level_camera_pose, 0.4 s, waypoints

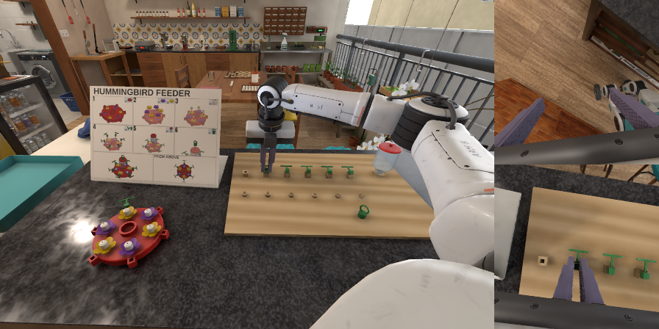R 62 395 563, 0 98 20, 100 0 -3, 11. L -494 159 -136, 0 100 0, 76 0 65, 128. Base. Head -40 34. Camera 437, 0 56 83, 100 0 0
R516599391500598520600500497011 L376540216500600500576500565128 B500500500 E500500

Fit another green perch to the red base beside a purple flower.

R514591390500598520600500496000
